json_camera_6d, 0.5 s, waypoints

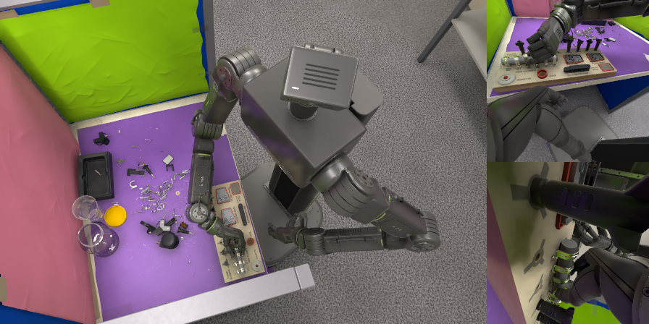R -18 309 1320, 24 96 15, 96 -26 12, 11, tips 13 22 105, 12 55 106, 6 37 56, -8 35 50, -18 33 45. L 139 206 1368, 5 -37 93, 89 -40 -21, 81, tips 13 10 103, 18 -89 104, 3 -90 105, -11 -90 102, -24 -88 86. Base. Camera 1385, 4 -36 -93
{"right": {"position": [-0.018, 0.309, 1.320], "rotation": [-0.153, -0.117, 0.981, 0.959, -0.257, 0.118], "gripper": 0.011, "thumb": [0.013, 0.022, 0.105], "index": [0.012, 0.055, 0.106], "middle": [0.006, 0.037, 0.056], "ring": [-0.008, 0.035, 0.050], "little": [-0.018, 0.033, 0.045]}, "left": {"position": [0.139, 0.206, 1.368], "rotation": [-0.452, -0.836, -0.312, 0.891, -0.402, -0.212], "gripper": 0.081, "thumb": [0.013, 0.010, 0.103], "index": [0.018, -0.089, 0.104], "middle": [0.003, -0.090, 0.105], "ring": [-0.011, -0.090, 0.102], "little": [-0.024, -0.088, 0.086]}, "base": [0.000, 0.000, 0.000]}

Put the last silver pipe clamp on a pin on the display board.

{"right": {"position": [-0.018, 0.311, 1.326], "rotation": [-0.153, -0.118, 0.981, 0.959, -0.257, 0.119], "gripper": 0.000, "thumb": [0.014, 0.028, 0.104], "index": [0.013, 0.049, 0.104], "middle": [0.006, 0.037, 0.057], "ring": [-0.008, 0.035, 0.051], "little": [-0.018, 0.034, 0.046]}, "left": {"position": [0.139, 0.206, 1.368], "rotation": [-0.452, -0.836, -0.311, 0.891, -0.403, -0.212], "gripper": 0.081, "thumb": [0.013, 0.010, 0.103], "index": [0.018, -0.089, 0.104], "middle": [0.003, -0.090, 0.105], "ring": [-0.011, -0.090, 0.102], "little": [-0.024, -0.088, 0.086]}, "base": [0.000, 0.000, 0.000]}
